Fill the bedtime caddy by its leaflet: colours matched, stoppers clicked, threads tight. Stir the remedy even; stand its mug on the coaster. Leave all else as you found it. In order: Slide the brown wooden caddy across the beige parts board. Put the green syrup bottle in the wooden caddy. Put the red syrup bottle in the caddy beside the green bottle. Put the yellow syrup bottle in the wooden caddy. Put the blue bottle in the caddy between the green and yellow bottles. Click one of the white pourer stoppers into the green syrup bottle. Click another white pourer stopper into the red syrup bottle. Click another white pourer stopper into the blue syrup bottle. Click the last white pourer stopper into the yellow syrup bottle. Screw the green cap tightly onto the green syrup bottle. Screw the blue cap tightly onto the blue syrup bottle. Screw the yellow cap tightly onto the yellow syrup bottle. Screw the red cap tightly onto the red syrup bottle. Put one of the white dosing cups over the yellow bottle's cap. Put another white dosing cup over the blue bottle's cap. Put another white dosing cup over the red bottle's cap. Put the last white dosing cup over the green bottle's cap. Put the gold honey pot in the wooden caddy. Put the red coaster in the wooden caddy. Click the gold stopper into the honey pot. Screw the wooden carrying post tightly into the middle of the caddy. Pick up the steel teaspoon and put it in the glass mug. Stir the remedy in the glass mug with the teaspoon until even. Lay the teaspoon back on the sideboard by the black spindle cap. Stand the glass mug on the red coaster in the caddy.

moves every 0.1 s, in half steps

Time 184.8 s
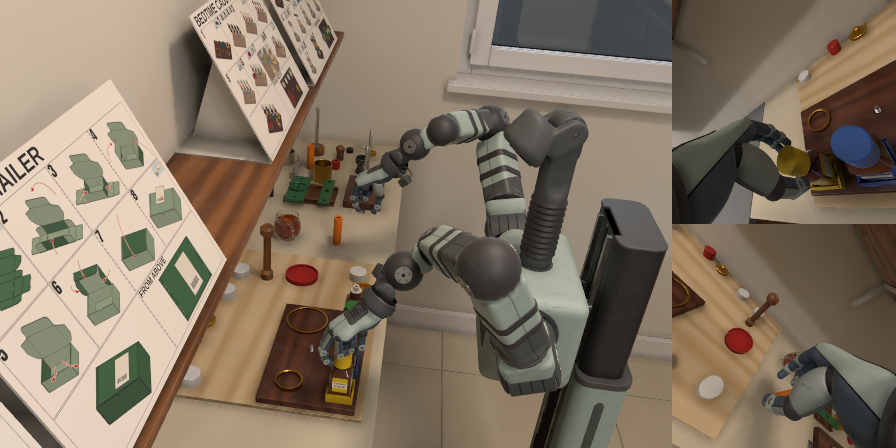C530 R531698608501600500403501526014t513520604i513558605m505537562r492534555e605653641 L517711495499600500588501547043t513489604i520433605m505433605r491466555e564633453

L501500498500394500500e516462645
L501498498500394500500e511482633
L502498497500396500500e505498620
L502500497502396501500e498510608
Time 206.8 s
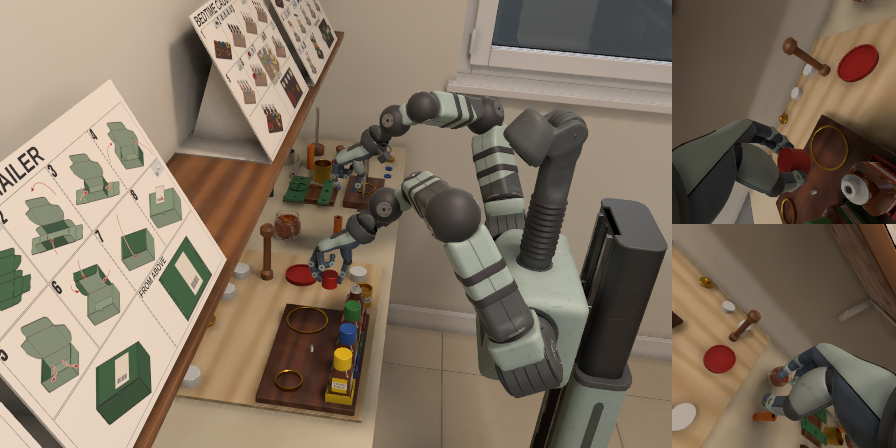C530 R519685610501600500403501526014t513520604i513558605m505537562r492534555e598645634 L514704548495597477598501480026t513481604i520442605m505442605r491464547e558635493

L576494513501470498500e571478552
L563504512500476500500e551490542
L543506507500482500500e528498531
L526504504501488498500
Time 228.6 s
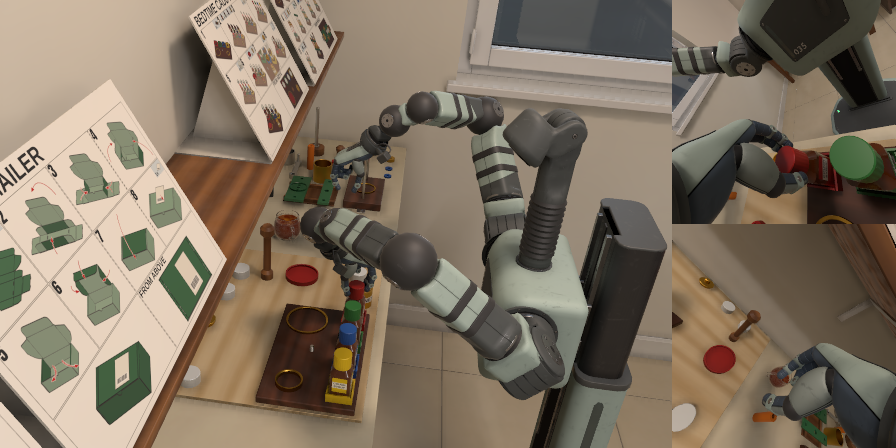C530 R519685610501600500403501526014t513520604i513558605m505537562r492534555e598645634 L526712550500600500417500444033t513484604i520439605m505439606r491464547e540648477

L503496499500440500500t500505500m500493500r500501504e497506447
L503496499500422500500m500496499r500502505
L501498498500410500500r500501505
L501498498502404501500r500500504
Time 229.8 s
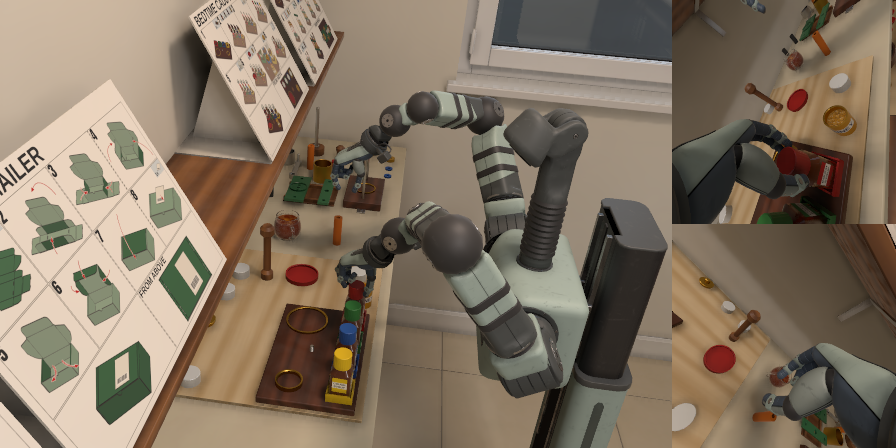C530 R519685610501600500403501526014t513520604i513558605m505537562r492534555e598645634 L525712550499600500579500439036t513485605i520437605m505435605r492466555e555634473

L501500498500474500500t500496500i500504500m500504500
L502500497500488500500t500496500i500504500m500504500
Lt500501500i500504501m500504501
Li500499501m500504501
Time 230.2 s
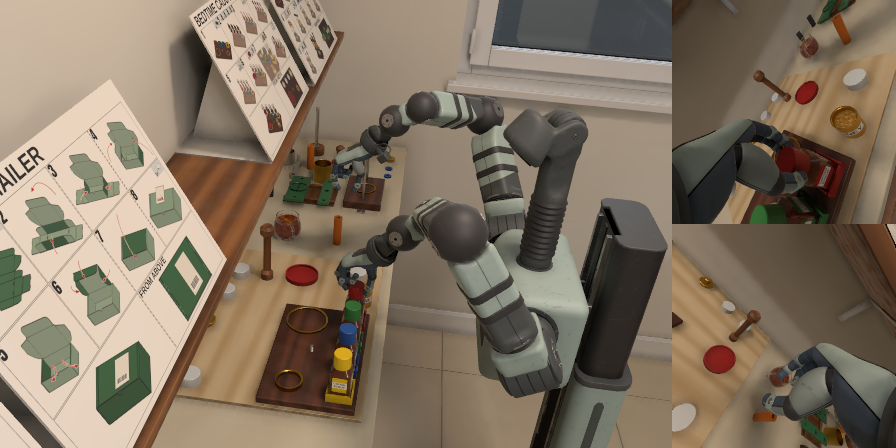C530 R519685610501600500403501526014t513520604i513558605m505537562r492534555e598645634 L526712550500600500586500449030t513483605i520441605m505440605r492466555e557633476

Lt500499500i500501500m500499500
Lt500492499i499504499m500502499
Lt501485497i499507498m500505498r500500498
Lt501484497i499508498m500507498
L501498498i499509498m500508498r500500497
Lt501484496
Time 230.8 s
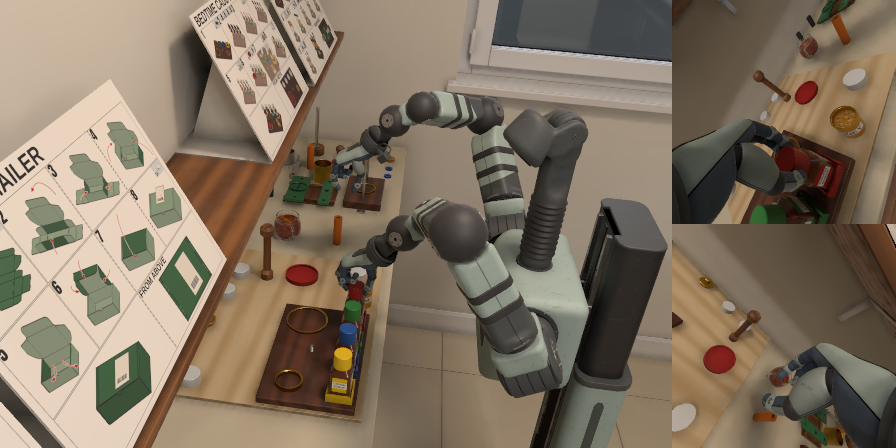C530 R519685610501600500403501526014t513520604i513558605m505537562r492534555e598645634 L526712550500600500586500449027t513481605i520442605m505441605r492466553e557633476

L501498498502512501500i499509498r500500498
L501500498502528501500r500500498
L502502497500550500500t500483495m500508497r500500498e465528446
L502502497501570498500r500500498
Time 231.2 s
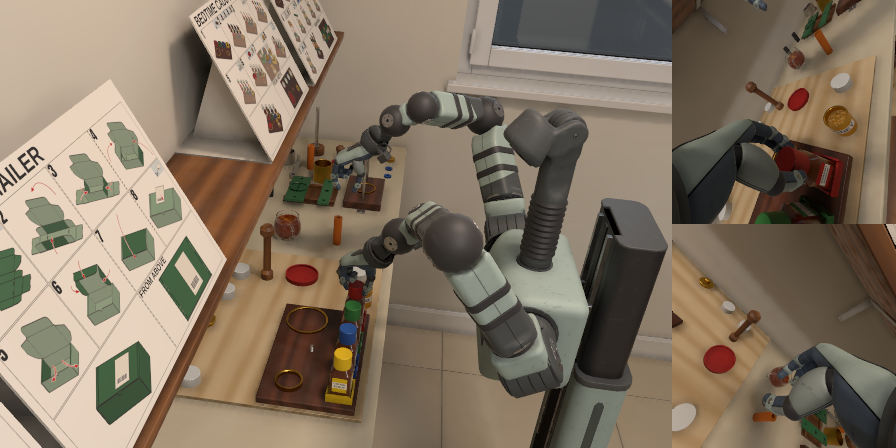C530 R519685610501600500403501526014t513520604i513558605m505537562r492534555e598645634 L526712550499600500573501432027t513481604i520442605m505441605r492466551e553636470

L501502498501586498500r500499498
L501502498502596501500
L501502498501602503500
L501500498499600502500r500499498
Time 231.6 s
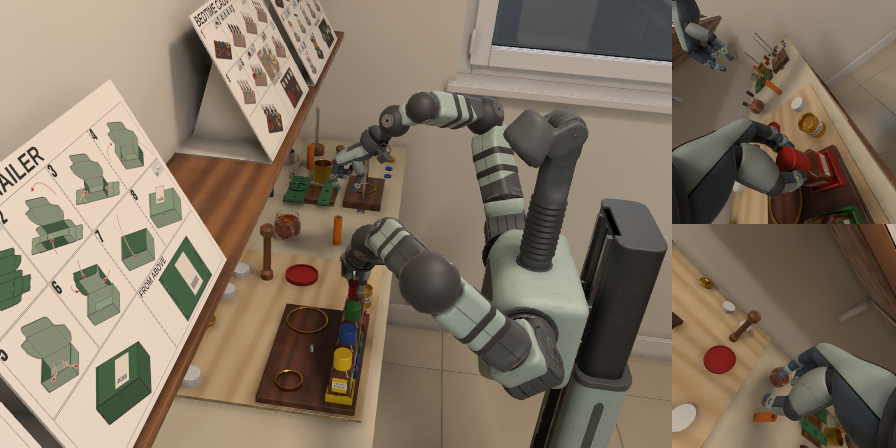C530 R519685610501600500403501526014t513520604i513558605m505537562r492534555e598645634 L526712550500600501513501401027t514481604i520442605m505442605r492465549e545645459

L501500498500588500500
L503502499500574500500
L504500498500552500500
L504500498500532500500
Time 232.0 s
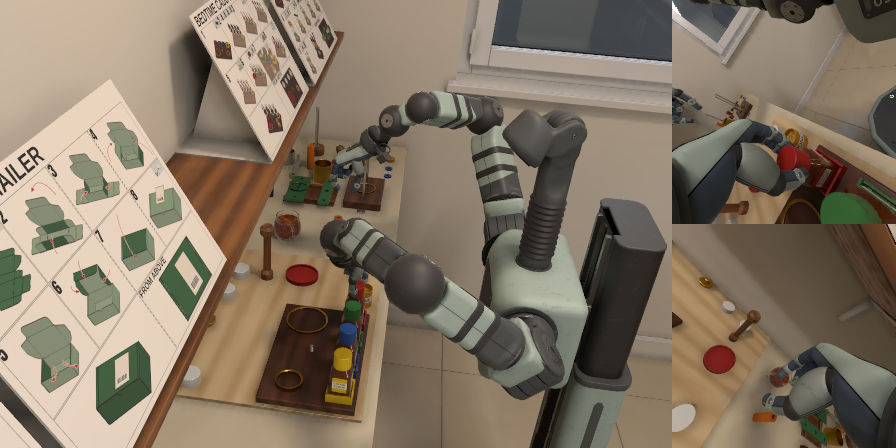C530 R518685610501600500403501526014t513520604i513558605m505537562r492534555e598645634 L525712550500600500459500409026t517481604i520442606m505443605r491465547e541648463

L504500498500516500500t495483495i499510497m500506498r500499500
hold
Lt494483495
hold
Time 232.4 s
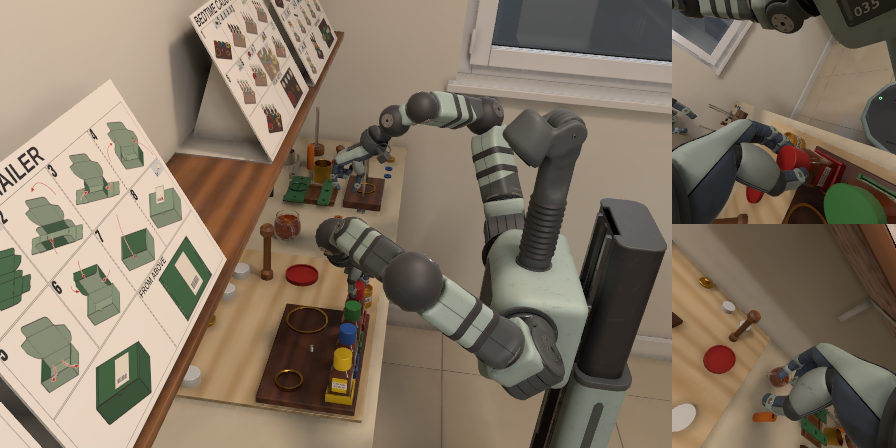C530 R519685610501600500403501526014t513520604i513558605m505537562r492534555e599645634 L526712550501600500453501411026t517481604i520442605m505443605r491464547e541648465

L504500498500502500500t493483496
L503500499500510500500
L501500498500516500500
L502500497500518500500
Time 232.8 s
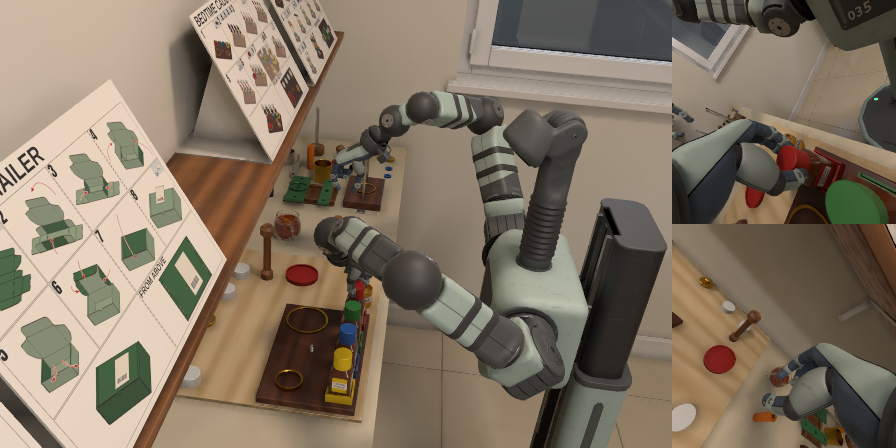C530 R519685610501600500403501526014t513520604i513558605m505537562r492534555e599645634 L526712550501600500449500414026t516481605i520442605m504443604r491464547e540648466

L502500497500516500500t493483495
hold
L504500498502504501500
hold
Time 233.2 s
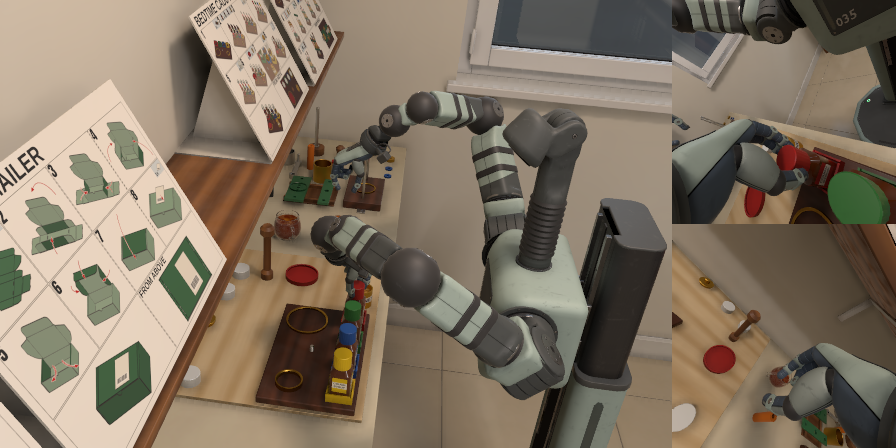C530 R519685610501600500403501526014t513520604i513558605m505537562r492534555e599645634 L526712550501600500443501418026t516481605i520441605m504443604r491464547e540648467

Lt491483495i499510498m501505499
L504500498500500500500t494487497i499507499m501504499
L504498498500490500500t498496499i500503499m500501499
L501498498500478500500t501500500i500500499m500500499e498506485
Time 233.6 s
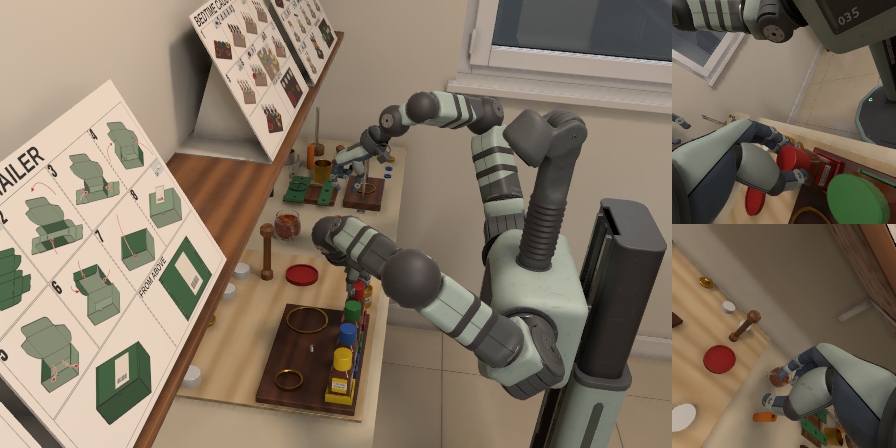C530 R519685610501600500403501526014t513520604i513558605m505537562r492534555e599645634 L526712550500600500446501416027t515481605i520441605m504442605r491464547e540648466

L501498498500476500500t501501500i500499500
L501498498500478500500i500499500m500499500
L501496498500486500500t500501500i500499500
Lt500503500i500497500m500497500
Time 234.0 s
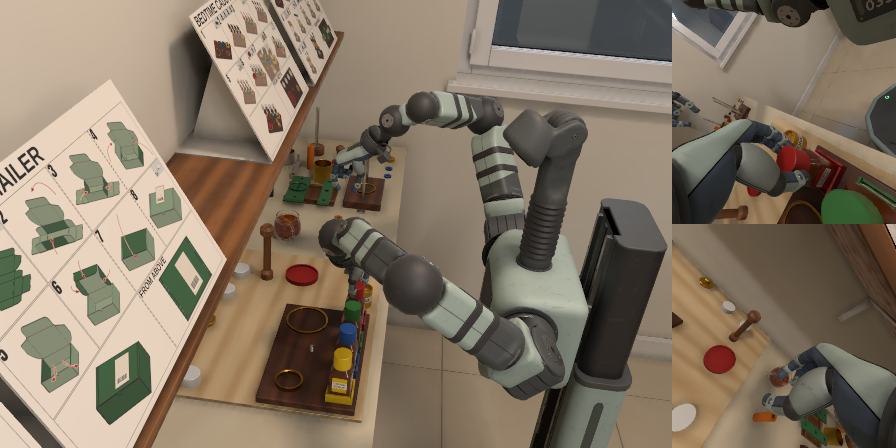C530 R519685610501600500403501526014t513520604i513558605m505537562r492534555e599645634 L526712550501600500460500409030t516483605i520440605m504441604r491464547e541649463

Lt499506499i500494500m500492500r500501502
Lt498507500i500493500m500491501r500501504
Lt498504500m501494501r500501504
Lt498502500i500497500r500501505
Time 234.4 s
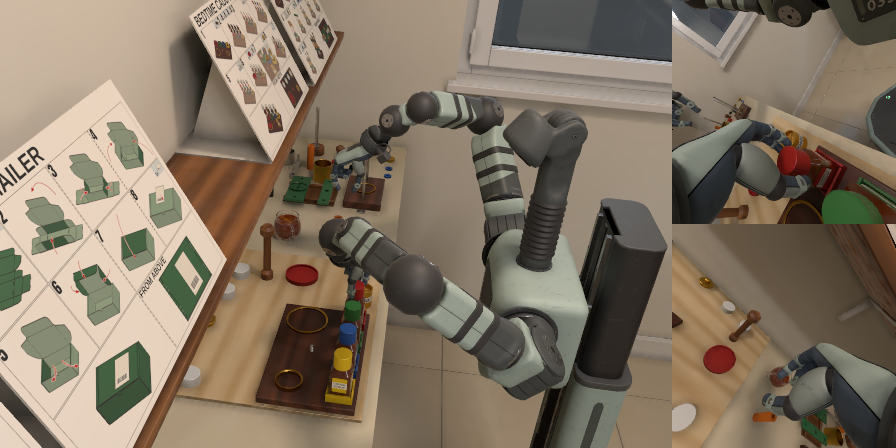C530 R519685610501600500403501526014t513520604i513558605m505537562r492534555e598645634 L526712550501600500460501408044t514490605i520433605m505432605r492465550e541649463

L503496499r500501504
L501488498500498500500t499503500i500496500m500496500r500501504
L496474495500494500500t499507500i500493500m500493500
L487460495500490500500t499508500i500492500m500492500
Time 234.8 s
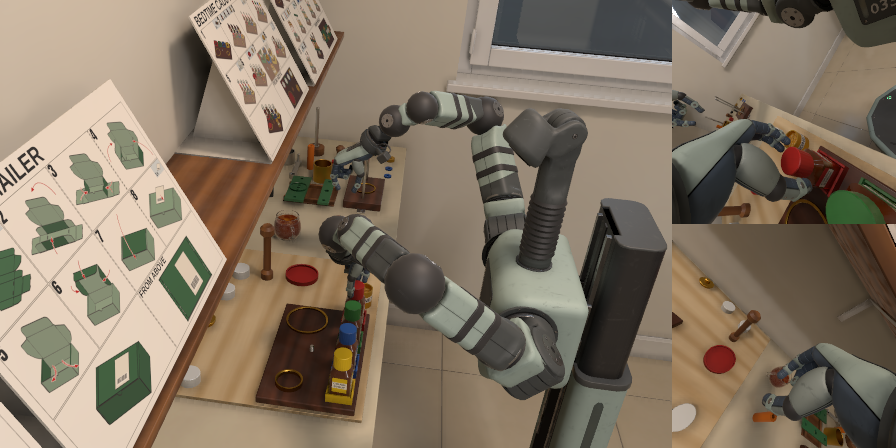C530 R519685610501600500403501526014t513520604i513558605m505537562r492534555e598645634 L525709550501600500461501408052t513493604i520428605m505428605r492466555e542648463

L477452491500484500500m500495500
L462464482500480500500
L449482472500476500500
L437502462500472500500
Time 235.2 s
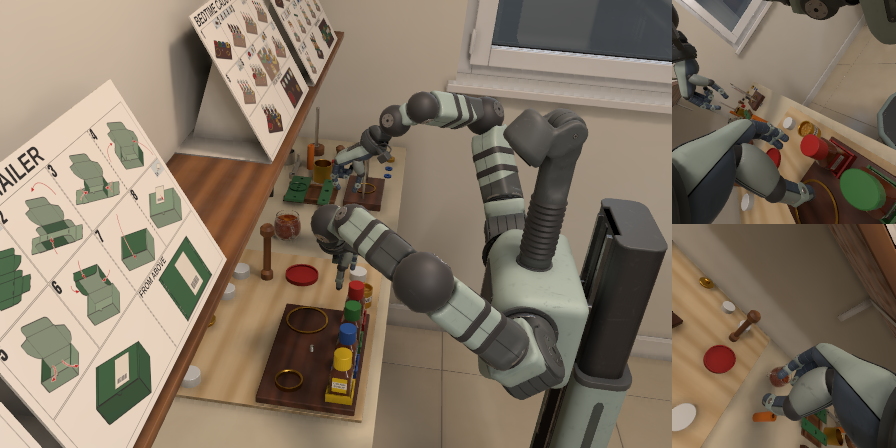C530 R519685610501600500403501526014t513520604i513558605m505537562r492534555e598645634 L517702547501600500475501403062t512498604i520423605m505423605r492466556e544646461

L426516456499472502500
L422524451499472502500
L419528449502470501500
L417530448502468501500
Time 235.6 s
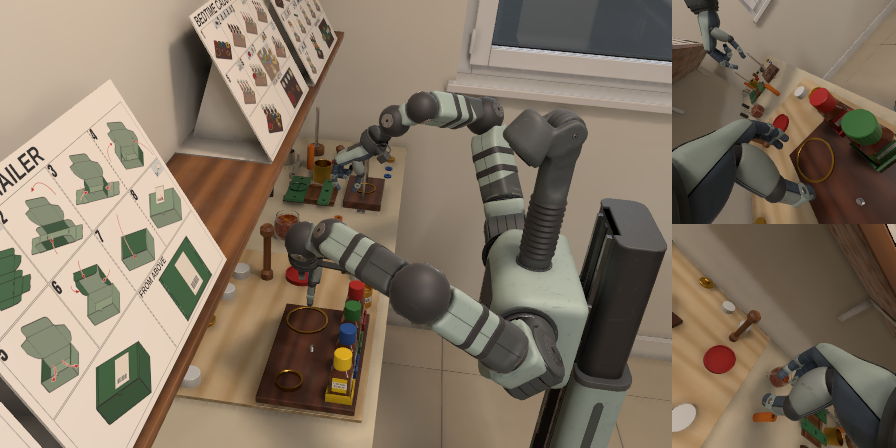C530 R519685610501600500403501526014t513520604i513558605m505537562r492534555e598645634 L500707537501600501497501400062t512498604i520423605m505423605r492466556e542649457

L415532447500470500500
L417532448499470502500
L417532448499470502500e478532498
L418532446500470500500
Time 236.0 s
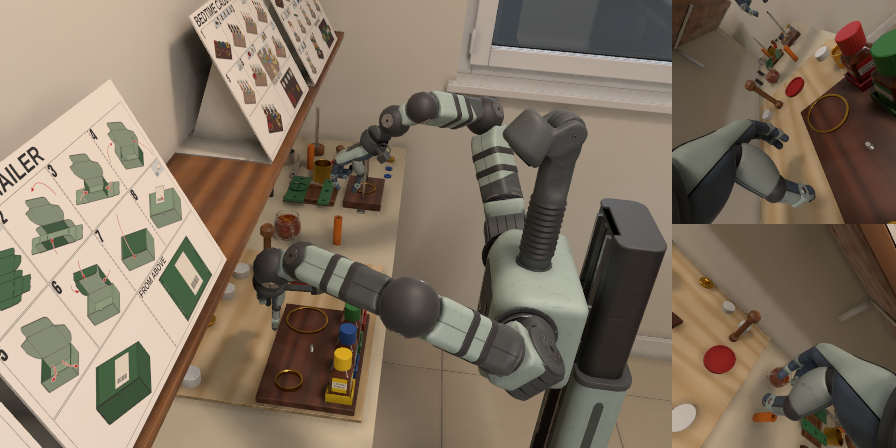C530 R519685610501600500403501526014t513520604i513558605m505537562r492534555e599645634 L481714526500600501520501402062t512498604i520423605m505423605r492466556e538655456

L417532448500468500500
L419530449499468502500
L419532449499470502500
L420532450499472502500
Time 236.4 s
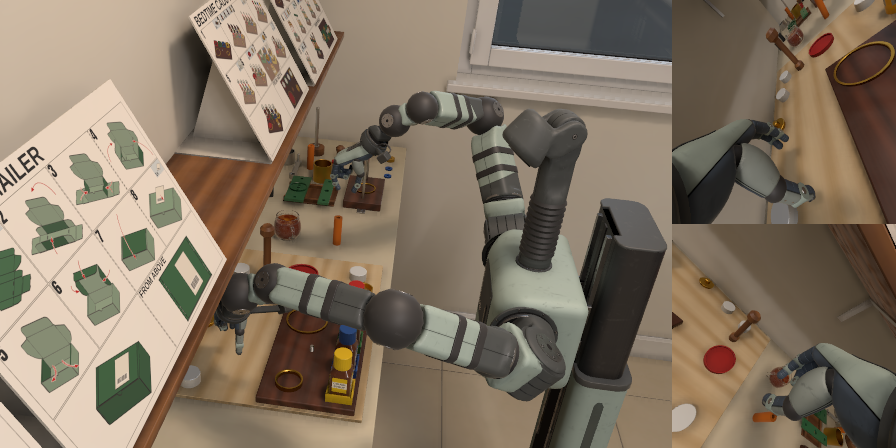C530 R519685610501600500403501526014t513520604i513558605m505537562r492534555e599645634 L462721515500600501542501409062t512498604i520423605m505423605r492466556e533662458

L424530452500472500500
L434526458502474501500
L448520466501480503500
L465512477499486502500
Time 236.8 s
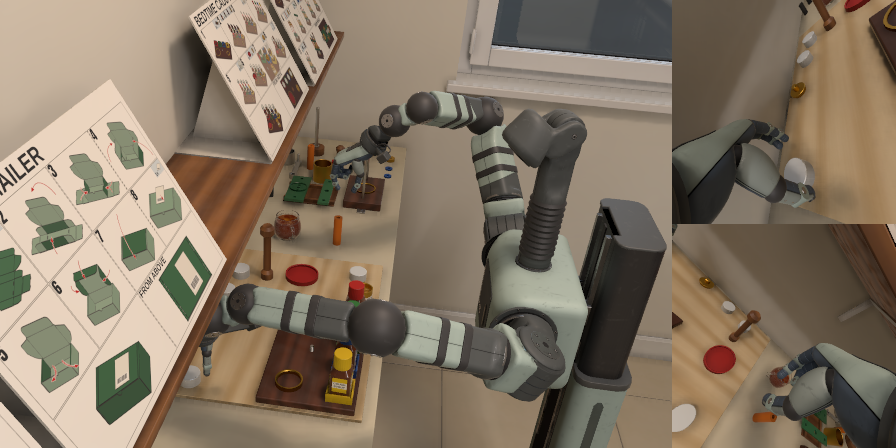C530 R518685610501600500403501526014t513520604i513558605m505537562r492534555e599645634 L447727506500600502558501419062t512498604i520423605m505423605r492466556e528670463

L482506487499492502500
L492502493
hold
hold
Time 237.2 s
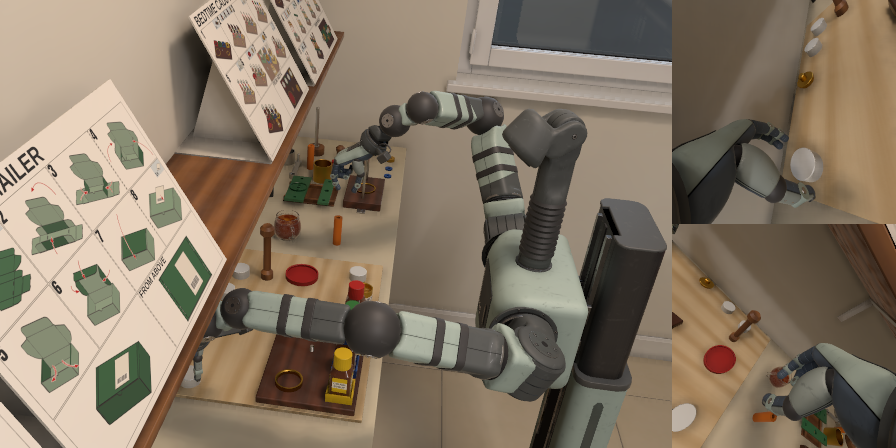C530 R519685610501600500403501526014t513520604i513558605m505537562r492534555e599645634 L444728504500600501561501421062t512498604i520423605m505423605r492466556e527672465

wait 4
L504498500
hold
hold
hold
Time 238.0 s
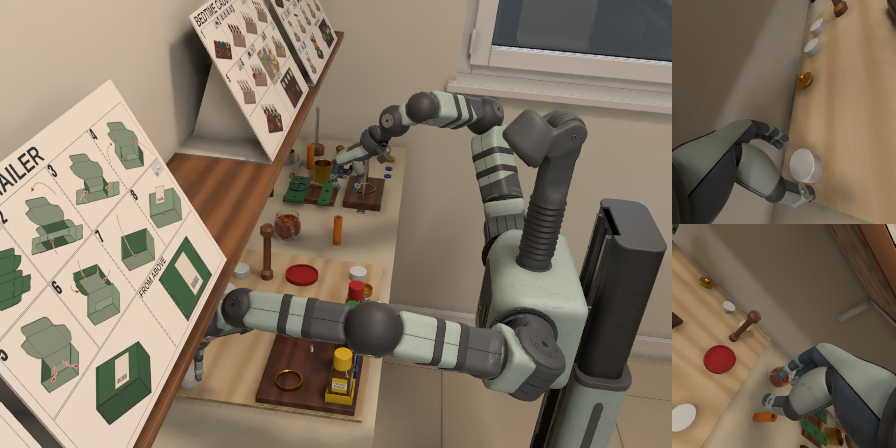C530 R519685610501600500403501526014t513520604i513558605m505537562r492534555e599645634 L445728504500600501561501421062t512498604i520423605m505423605r492466556e527672464

L502506501
L503514502498500499500t500498500i500502500m500502500
L503522502t500495500i500506500m500505500
L503526499t500495500
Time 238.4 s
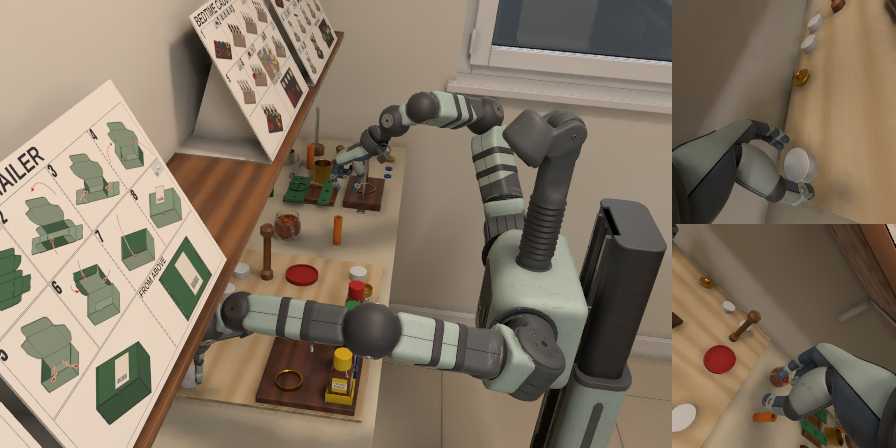C530 R519685610501600500403501526014t513520604i513558605m505537562r492534555e599645634 L445732505500600500561500421056t512495604i520427605m505427605r492466556e527673465

L503522499t500495500i500506500m500505500
L503514499t500495500i500506500m500505500
Lt500495500i500505500m500505500
Lt500495500i500505500m500505500
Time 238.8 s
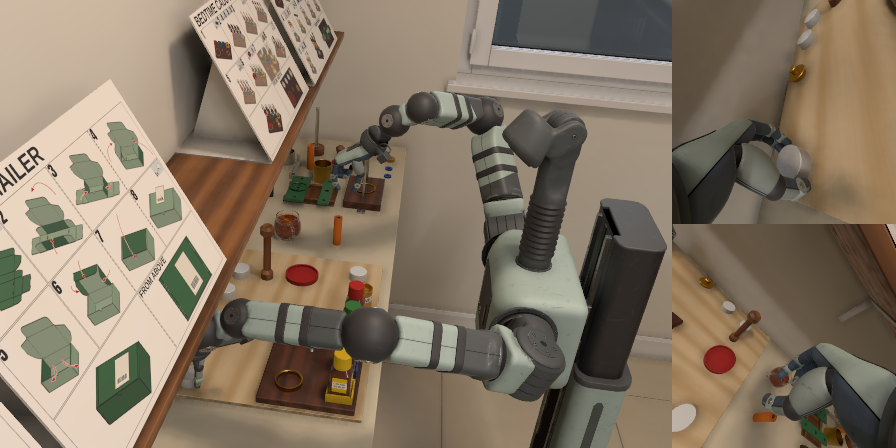C530 R519685610501600500403501526014t513520604i513558605m505537562r492534555e599645634 L445735505500600500561500421044t512490604i520434605m505433605r492466556e526675464

Lt500496500i500505500m500505500
Lt500496500i500505500m500505500
Lt500496500i500505500m500505500
Lt501500500i499500500m500501500
Lt501493500i499502500m500503499r500500499
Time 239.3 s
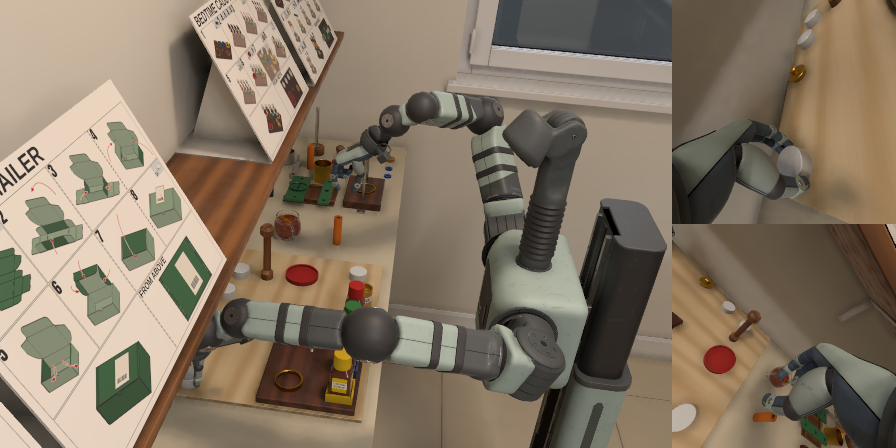C530 R519685610501600500403501526014t513520604i513558605m505537562r492534555e599645634 L445735505500600500561500421038t512488605i520438605m505437606r492466556e526675464

Lt501486498i499505499m500506498r500500497
Lt501481496i499508498m500508497
hold
L504498498t500482496i499510498m500510497r500500498
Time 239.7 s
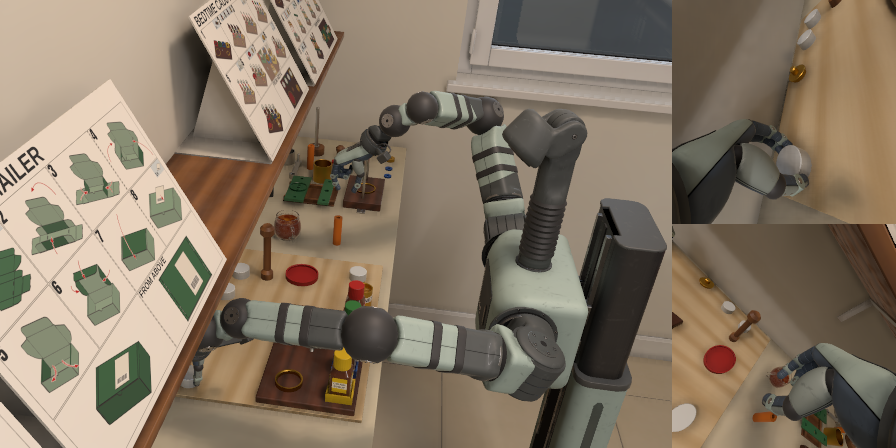C530 R519685610501600500403501526014t513520604i513558605m505537562r492534555e599645634 L445735505500600500561500421035t513486604i520438605m505437605r492466553e526674464

L510490499r500500498
L518480497r500500498
L529470494
L542464492r500500498
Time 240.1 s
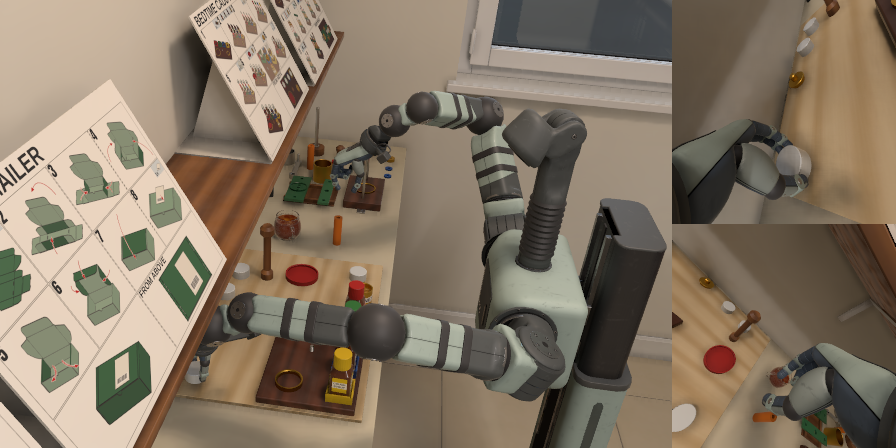C530 R519685610501600500403501526014t513520604i513558605m505537562r492534555e599645634 L449730504500600500561500421035t512486604i520439605m505437605r492466550e529670461

L560458494
L575452491e541456439
L583448489r500499498
L588446490
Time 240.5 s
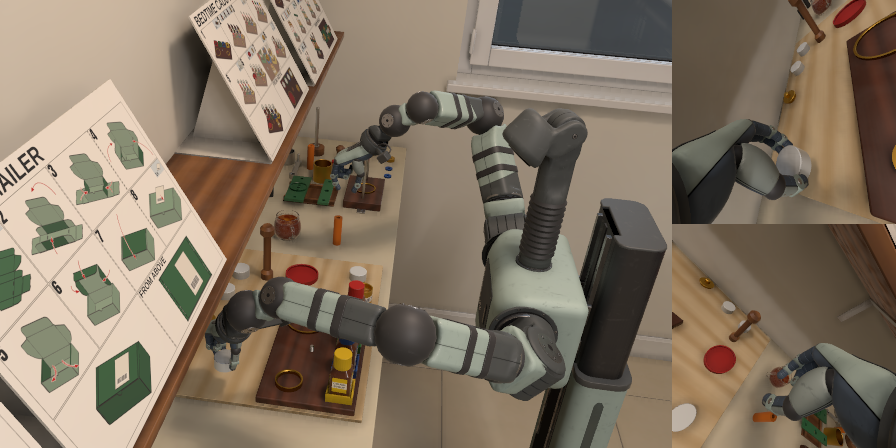C530 R519685610501600500403501526014t513520604i513558605m505537562r492534555e599645634 L465720502499600500561500421035t512486604i520439605m505437605r492465548e538660448

L590448491
L591450489
L591452489r500499499
L588452490
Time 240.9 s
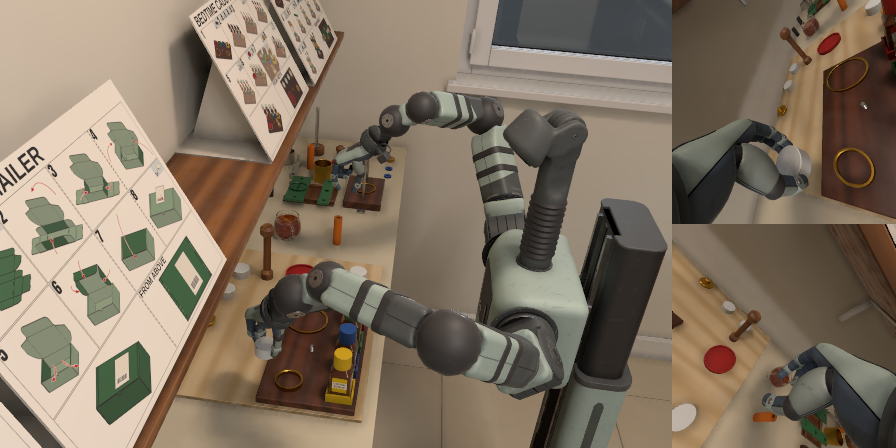C530 R519685610501600500403501526014t513520604i513558605m505537562r492534555e599645634 L484709499499600500561500421035t512486604i520439605m505437605r492464547e551653436

L591456489e553492455
L593460488
L595472489
L595484489e545518457
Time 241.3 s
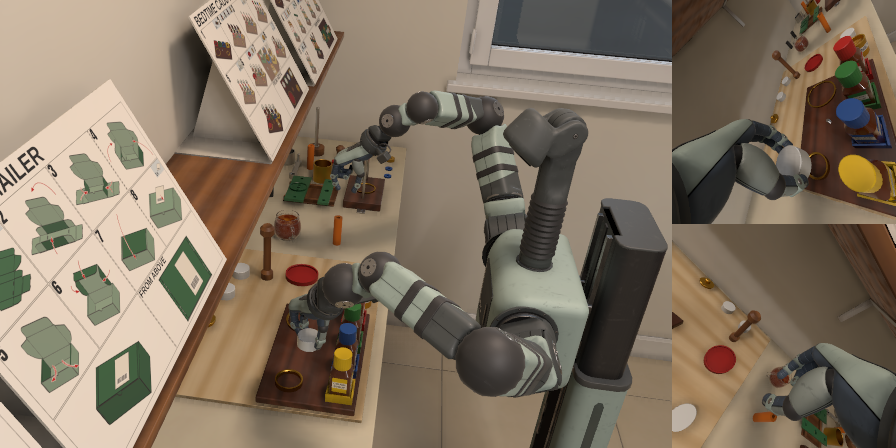C530 R519685610501600500403501526014t513520604i513558605m505537562r492534555e598645634 L505702497499600499561500421035t512486604i520439605m505437605r492464547e563652426

L582496491e526532460
L563506491e511536467
L543508495500500500500e503528479
L527506498e503518488
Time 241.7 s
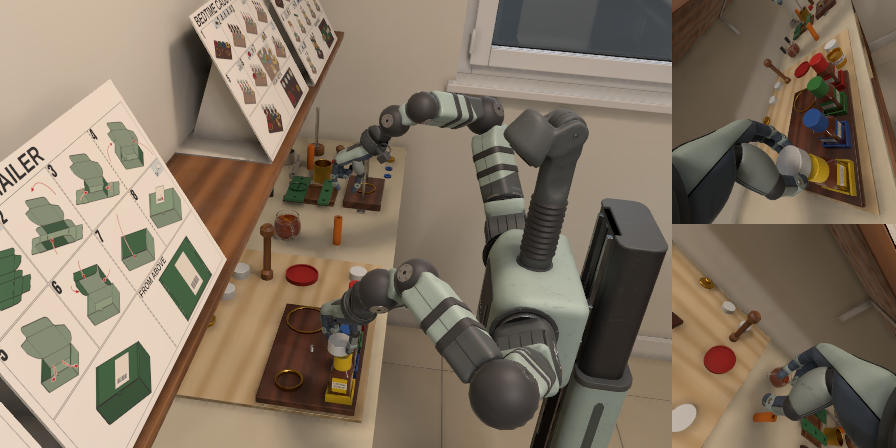C530 R519685610501600500403501526014t513520604i513558605m505537562r492534555e598645634 L516703495499600500561500421035t512486604i520439605m505437605r492464547e567659418

L514502499e500508496
hold
hold
hold
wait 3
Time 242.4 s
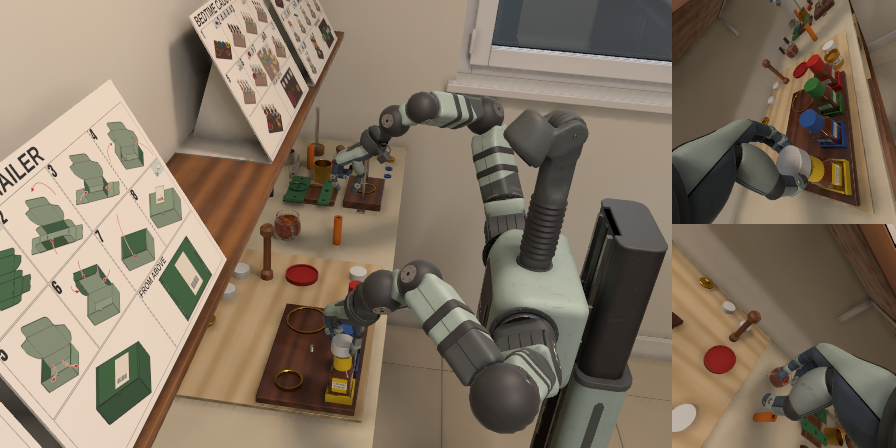C530 R519685610501600500403501526014t513520604i513558605m505537562r492534555e598645634 L517703495499600499561500421035t512486604i520439605m505437605r492464547e568660417

L503508499499500497500
L504516500500500496500
L504522500
L503522499
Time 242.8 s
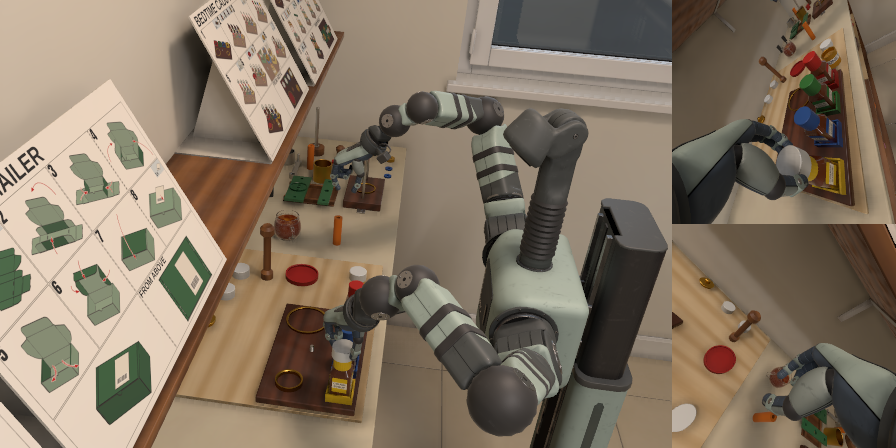C530 R519685610501600500403501526014t513520604i513558605m505537562r492534555e598645634 L518707495501600499561499421035t512486604i520439605m505437605r492464547e567661417

L502520501
L502516501
L502510501
hold
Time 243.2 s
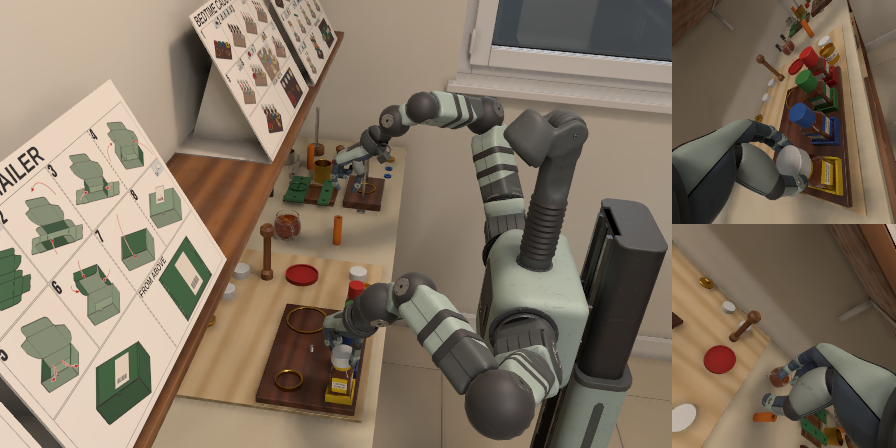C530 R519685610501600500403501526014t513520604i513558605m505537562r492534555e598645634 L518710495501600500561499421035t512486604i520439605m505437605r492464547e566662417

hold
L501500498t501486498i500506499m499507499
Lt500495500i500502500m500502500
L503498499t500501500i500499500m501500500
L503498499m500499500
Li500499500
Lt500501500i500499500m500499500
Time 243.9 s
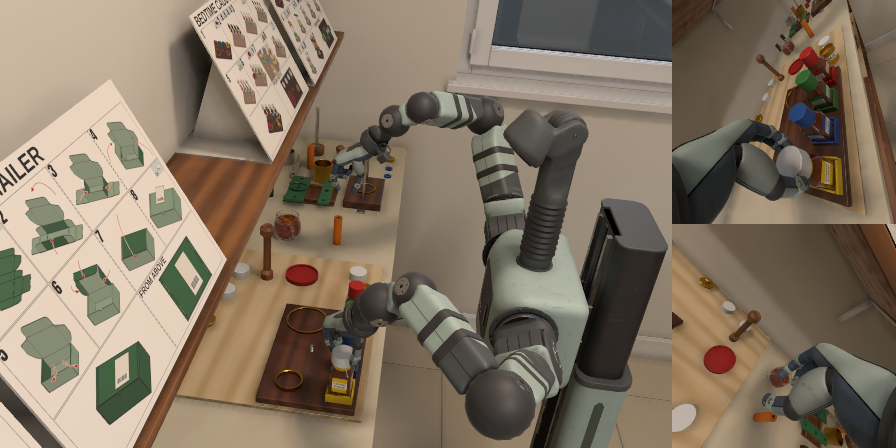C530 R519685610501600500403501526014t513520604i513558605m505537562r492534555e598645634 L518710495501600500561499421039t512488604i520437605m505436606r492464547e566662417

Lt500503500i500497500m500497500
Lt500506500i500492500m500493500r500501502
Lt501506500i500491500m500493500r500502505
Lt501504500r500502505
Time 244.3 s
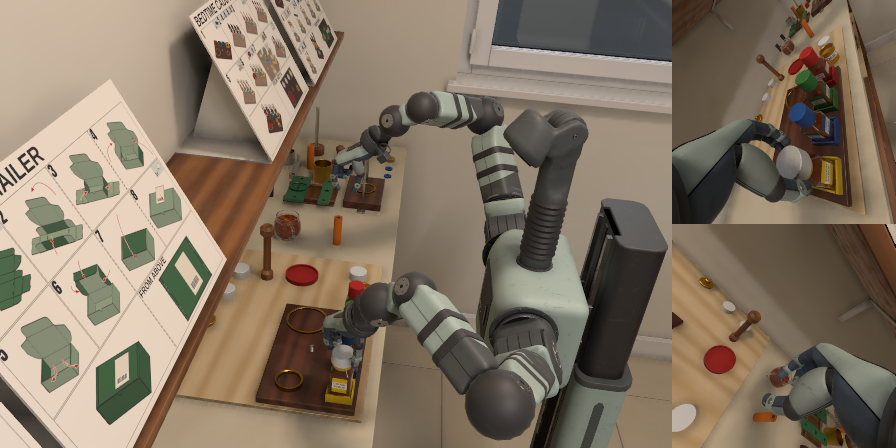C530 R519685610501600500403501526014t513520604i513558605m505537562r492534555e598645634 L518710495501600500561499421052t512494604i520429605m505429606r492466550e566662417

Lt501501500r500501505
Lr500500504
Rt500497501i500505501m500500503 Lr500500503
Rt500488502i501514502m499501517
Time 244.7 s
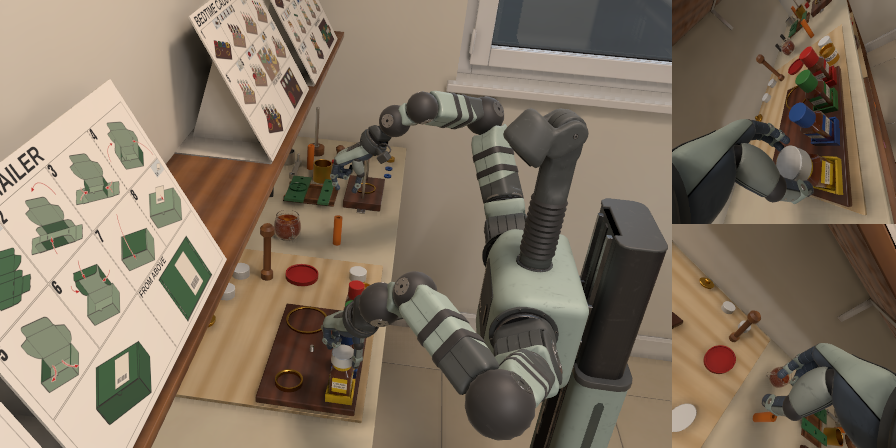C530 R519685610501600500403501526018t512518605i513561606m505536565r492534555e598645634 L518710495501600500561499421054t513494604i520427605m505428606r492466555e566662417

Rt500478501i504523501m498519535 Lr500500501
Rt500475498i507524498m499547537
Rt500481497i506516497m500546524
Rm502534507
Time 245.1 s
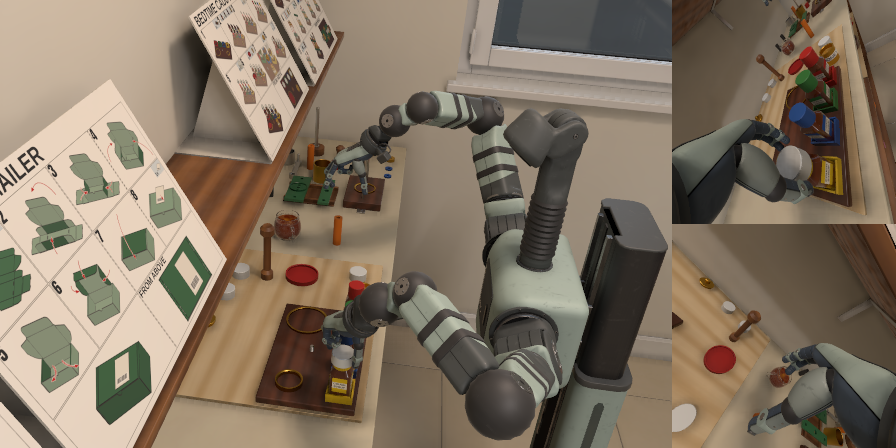C530 R519685610501600500403501526078t512492604i519587605m504580606r492534555e598645634 L518710495501600500561499421054t513494604i520427605m505428606r492466555e566662417

Rm502515500
hold
Ri500501500
Rm500501500
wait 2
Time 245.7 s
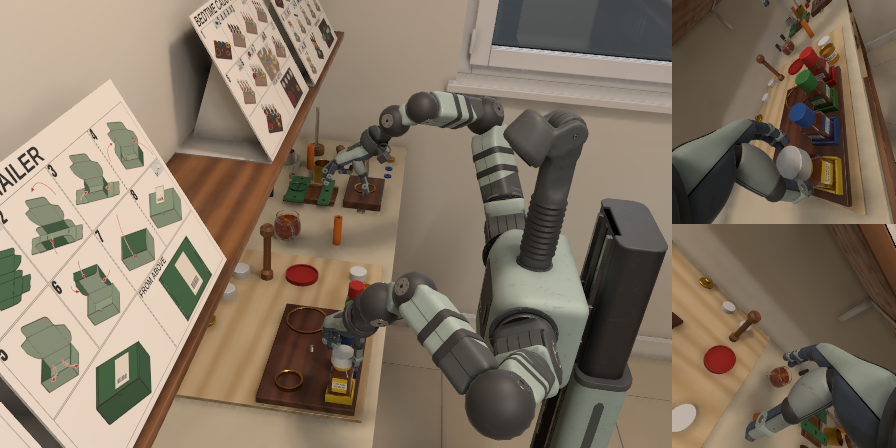C530 R519685610501600500403501526080t512490603i520590604m506590605r492534555e598645634 L518710495501600500561499421054t513494604i520427605m505428606r492466555e566662417

R491502495t500507501i500497501m500498500 L498486499500496500500
R478504487500498500500t500509501i500494501m500494500 L495474497500490500500
R459510475t500508501i500491501m500491500 L486466489500478500500
R442514465500496500500t500506500i500495500m500490500 L479466480500468500500
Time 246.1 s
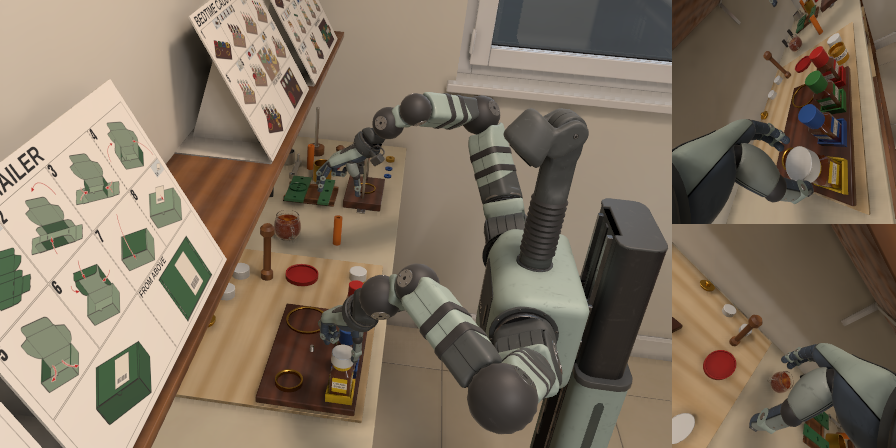C530 R513686607501600500403501525073t513498604i520583605m505584605r492534555e594643631 L516705494501600500568499427054t513494604i520427605m505428606r492466555e567660418

R426518456500496500500t500504500i500496500m500495500 L475472471499464502500e501488505
R415520451500494500500t500501500m499500500 L477478465499462502500e496500502
R411522449499494502500t500506500i500496500m500498500 L475484460500462500500e496500502
R411524449499494502500t500501500i500499500m500499500 L476488458499462502500e501496503
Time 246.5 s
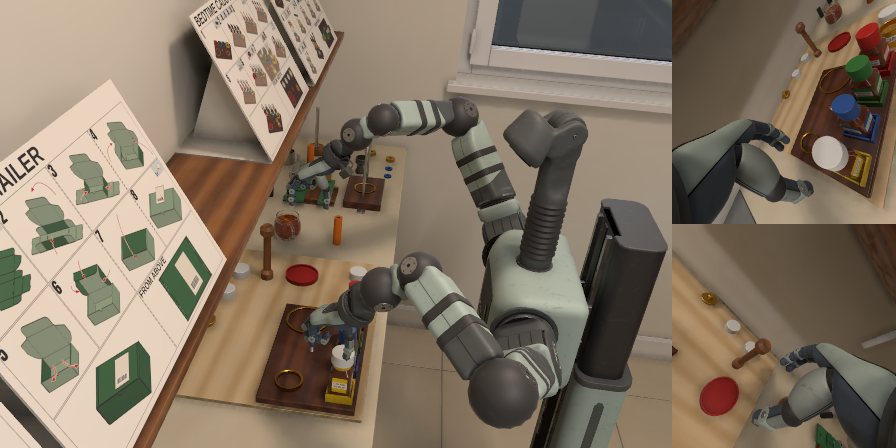C530 R495691597502600500402502521064t513502604i520578605m505579605r492534555e579642621 L510700487501600500586499448054t513494604i520427605m505428606r492466555e567659418

R413530450t500502500 L477488456499462502500e504490505
R418538453501496503500t500498500i500499500m500499500 L477490456497462501500e505484508
R422550455501494503500 L477488456497462501500
R427560459499494502500 L476488458499462502500
